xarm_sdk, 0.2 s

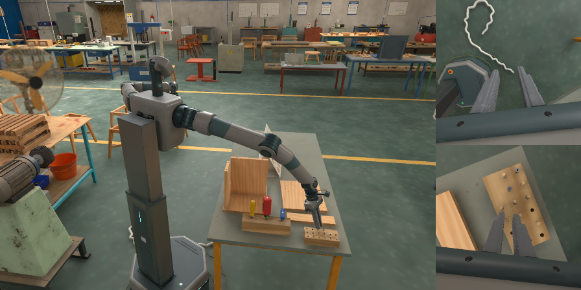R 349 -901 80, -1 -34 -94, -100 3 0, 16. L 562 416 355, 0 0 -100, 100 -1 0, 36. Base. Camera -1016 -1285 1220, 70 56 -44, 62 -78 -1
right.set_servo_cartesian([348.9, -900.9, 79.7, -179.9, -19.8, -91.6])
right.set_gripper_position(107)
left.set_servo_cartesian([561.8, 415.7, 354.8, 179.9, 0.1, 89.4])
left.set_gripper_position(239)
base.move(0.0, 0.0, 0.0)

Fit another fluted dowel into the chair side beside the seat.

right.set_servo_cartesian([349.7, -899.5, 66.2, -179.8, -19.8, -91.6])
left.set_servo_cartesian([561.9, 415.6, 354.7, 180.0, 0.2, 89.4])
